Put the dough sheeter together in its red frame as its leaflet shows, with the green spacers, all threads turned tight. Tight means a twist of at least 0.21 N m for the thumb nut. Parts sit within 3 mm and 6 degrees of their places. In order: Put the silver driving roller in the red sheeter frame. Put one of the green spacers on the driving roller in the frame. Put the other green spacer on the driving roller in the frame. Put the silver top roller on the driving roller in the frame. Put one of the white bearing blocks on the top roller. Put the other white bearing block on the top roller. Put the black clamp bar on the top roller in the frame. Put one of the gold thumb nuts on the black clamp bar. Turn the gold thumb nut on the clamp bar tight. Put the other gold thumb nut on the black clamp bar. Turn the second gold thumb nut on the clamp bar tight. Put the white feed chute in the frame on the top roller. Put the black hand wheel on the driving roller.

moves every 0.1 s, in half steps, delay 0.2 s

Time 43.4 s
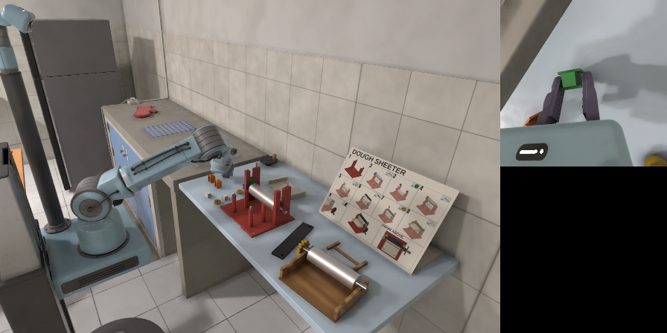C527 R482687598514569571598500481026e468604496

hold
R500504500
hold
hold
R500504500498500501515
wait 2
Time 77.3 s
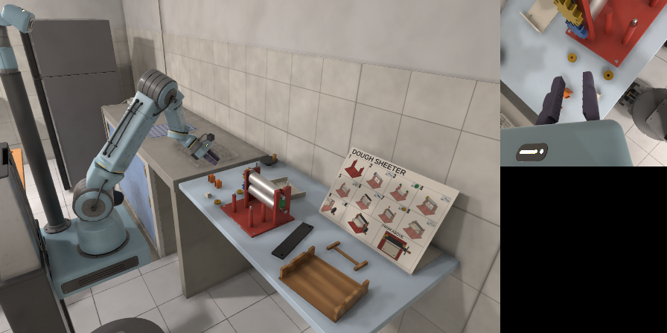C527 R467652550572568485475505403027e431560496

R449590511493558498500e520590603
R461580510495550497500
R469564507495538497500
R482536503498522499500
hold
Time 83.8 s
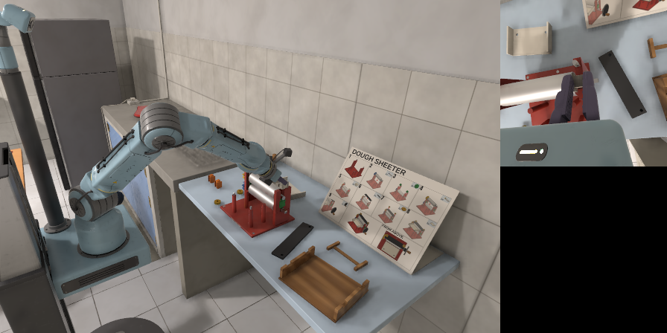C527 R536645500563567540554499416014e447571438

R499502502
R499504504502500501500
R499510504500500500500e506506500
R500518500495500497500
R498522501493500496500
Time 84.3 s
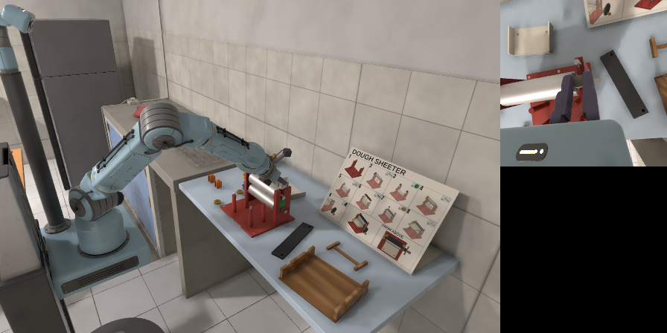C527 R536646501562567540554500416014e447571438

R498522501492500494500e506502513
R499524498492500494500
R498522501493500496500
R500514500
hold
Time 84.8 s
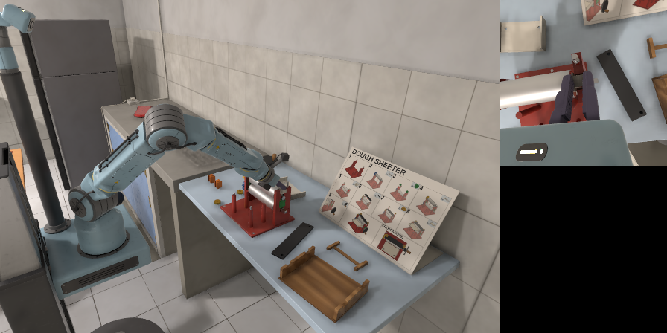C527 R535651501565567536554491417014e449572440

hold
R500502500500500500513
hold
hold
hold
hold
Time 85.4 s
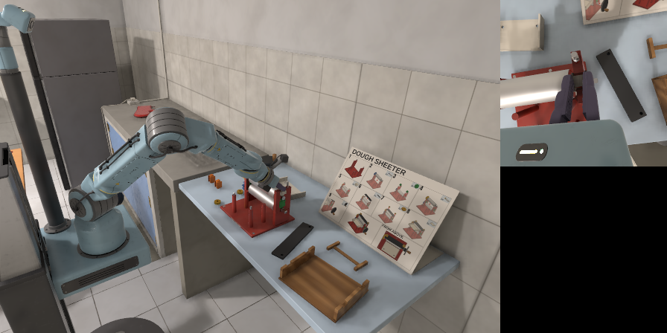C527 R535652501566566536555490417014e450574439

hold
R498498501
R488480493
R473460481501504504500
R448468457518522518500
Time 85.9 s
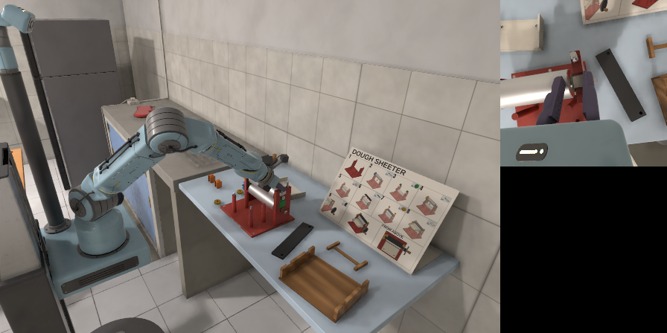C527 R535652501566567535554490417027e450574439

R431492437535540533500e442462465
R431516429542552544500e454482445
R439526437545558547500
R455532447546564549500
R474534456542566550500
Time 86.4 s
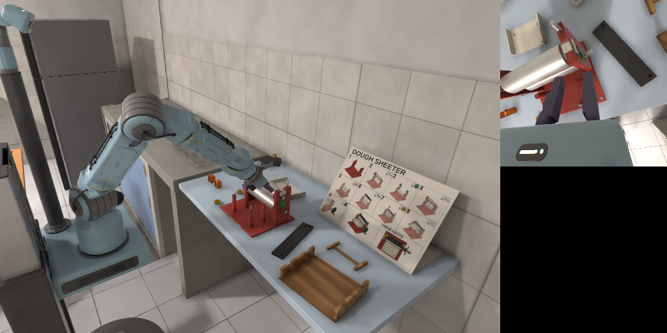C527 R522648489560572534531518407027e437564434

R491534469540568551500
R501532477538570549500
R505530482533572547500
R507532481530576545500
R511532480526578544500
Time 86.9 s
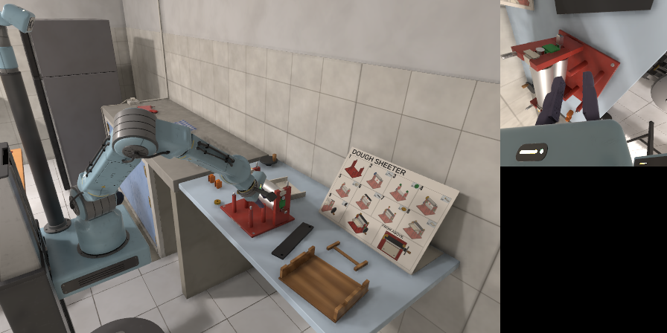C527 R515656478545583533457552426027e437570421

R514530483523580543500
R527528494519582542500
R543528504516582541500
R561530517513584538500
R573530526510584534500e566546568
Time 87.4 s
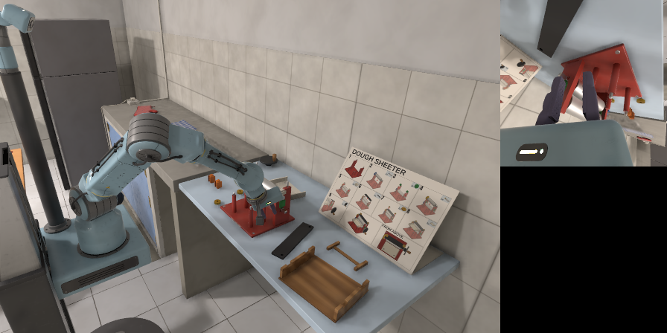C527 R519664474530591527406533492027e445574426

R570524531507572529500
R557518525505554524500
R534508515502530512500
hold
R502500499
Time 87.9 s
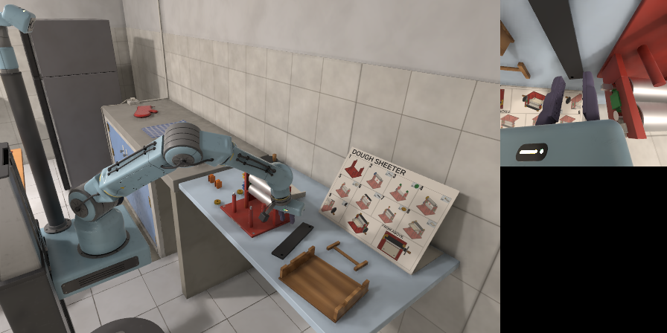C527 R536672480516596521418501557027e460585442

hold
R500502500500500500539
R502514501
R506528505
R509542508
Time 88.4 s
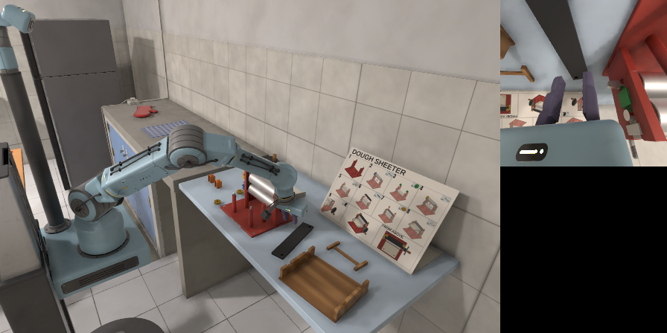C527 R537672480516597520421500561027e462587444

R509548508501500498500
R506546505
R502538501
R502534501
R504532501
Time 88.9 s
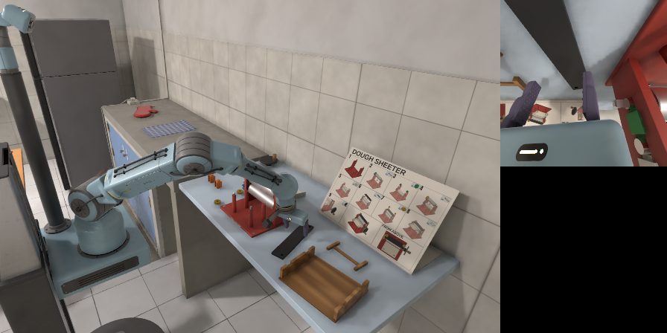C527 R539683482516596521421500561066e466593445

R502530501
R503528503
R502518501
hold
hold
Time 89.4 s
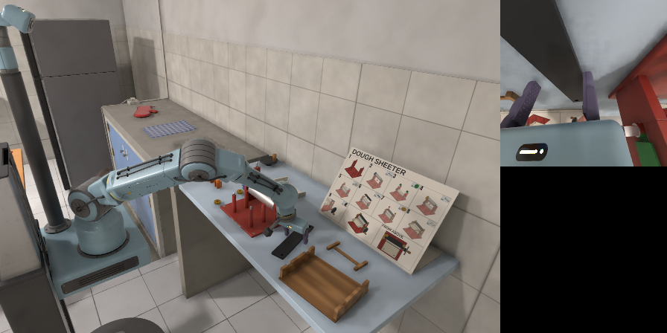C527 R540691482516596521421500561066e468598445

R500500500
R500500500500500500460
R500500500500500500460
R500500500500500500460
R500500500500500500460
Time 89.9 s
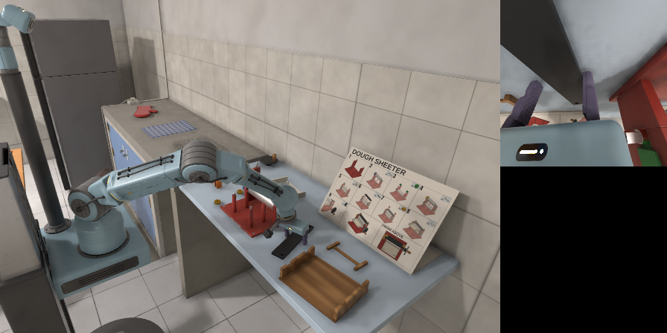C527 R540692482517596521421500561057e469599445

R500500500500500500490
R500500500500500500490
R500498500500500500490
R500492500
R500484500
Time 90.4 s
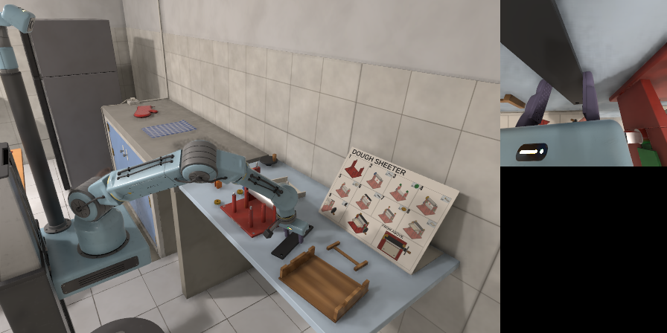C527 R540692482517596521421500561047e469599445

R500474500
R500470500
R500472500
R500478500
R501488502
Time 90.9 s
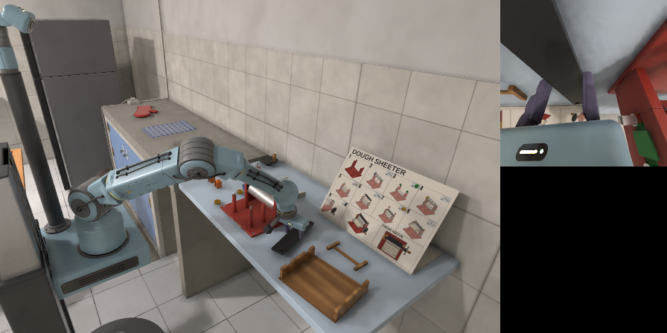C527 R540687482517596521421500561047e467596445

hold
R500500500
hold
R499496498
R503474497500492500500
R508444491500486500500
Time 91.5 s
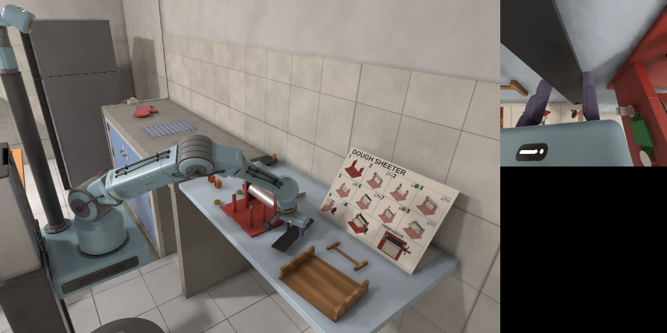C527 R540685482517596521421500561047e467594446

R512414486498478501500
R514396483498472501500e486480488
R516388483501470502500
R516382483501468502500
R513384488500466500500
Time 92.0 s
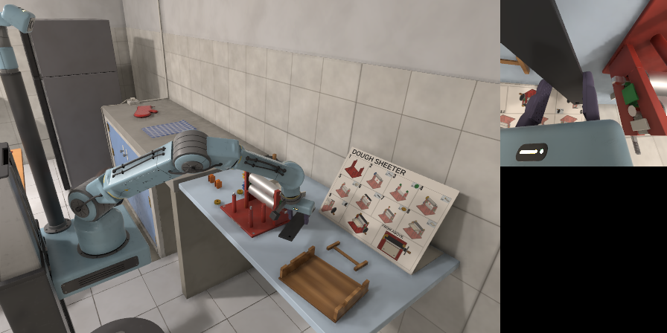C527 R542668480513597523412501548047e464590443

R508388493500464500500
R498398509501458502500
R486414531501452502500
R470448559499446502500
R453484579499444502500
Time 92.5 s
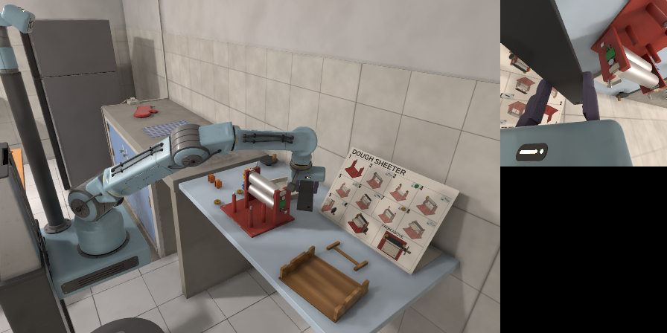C527 R545637477504596526401500516047e463587448

R442508592499448502500
R440514593500454500500e489480518
R439518596500462500500e491482517
R438522594500468500500
R439526589500472500500
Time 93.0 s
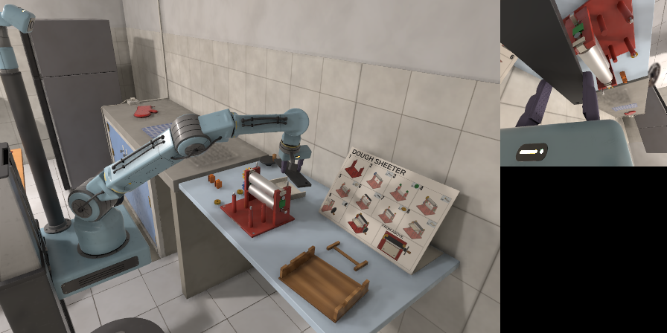C527 R533632498491597524405499468047e461583457

R443530582500474500500
R462538555500482500500
R483544526
R496530507502498499500
R499510502
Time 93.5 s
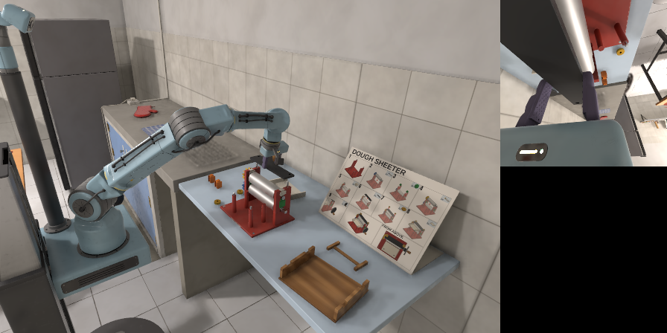C527 R518640520485597520416499445047e460580463

R500500500500500500500
hold
hold
R499500504505500496500
R498500509508500493500
